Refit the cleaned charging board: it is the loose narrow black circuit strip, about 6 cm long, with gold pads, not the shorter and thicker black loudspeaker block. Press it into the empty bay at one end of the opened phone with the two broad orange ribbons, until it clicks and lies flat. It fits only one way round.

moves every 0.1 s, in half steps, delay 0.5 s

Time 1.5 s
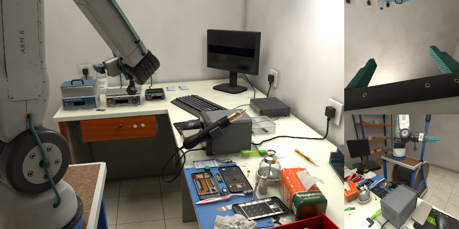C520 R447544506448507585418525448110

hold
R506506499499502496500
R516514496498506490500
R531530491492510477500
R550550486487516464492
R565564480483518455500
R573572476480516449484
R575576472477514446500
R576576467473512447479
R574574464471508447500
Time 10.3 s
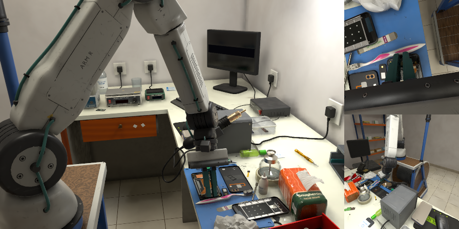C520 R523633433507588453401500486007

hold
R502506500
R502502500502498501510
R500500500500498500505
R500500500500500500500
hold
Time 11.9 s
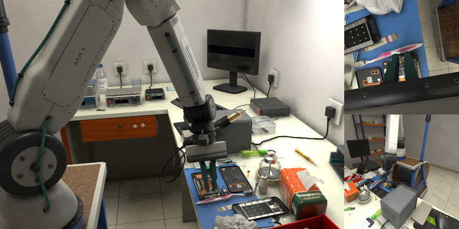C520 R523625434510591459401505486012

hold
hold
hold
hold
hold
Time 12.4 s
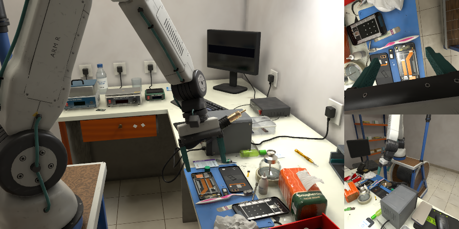C520 R520610438518594473402514484107

hold
hold
hold
hold
hold
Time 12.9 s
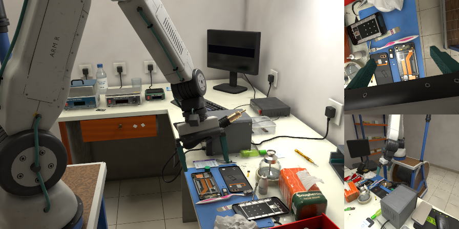C520 R520610438518594472402514484110

hold
hold
hold
hold
hold
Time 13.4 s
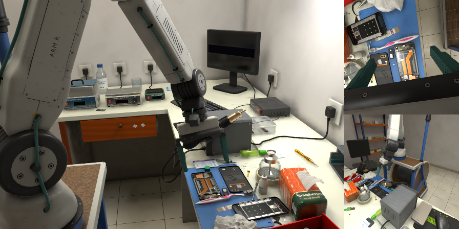C520 R520610438518594472402514484110

done
